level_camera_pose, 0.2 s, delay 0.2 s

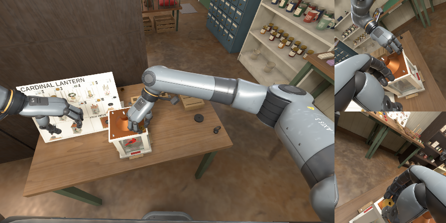R -101 534 324, -3 100 -3, -77 -4 -64, 14, tips 16 31 123, 25 60 125, 6 62 124, -13 40 60. L -324 431 266, -1 100 -1, -87 -1 -48, 45, tips 17 -16 123, 26 -77 125, 6 -77 125, -13 -40 66. Base. Head 1 53. Camera 1599, 0 80 60, 100 0 0
R475634331497600497423496436014t500500500i500500500m500500500r500500500 L419608317499600499413499452045t500500500i500500500m500500500r500500500 B500500500 E500500

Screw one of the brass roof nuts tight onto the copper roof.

R475634331497600497418496443000t506537482i498480492m500481491r500501498 Li501500500
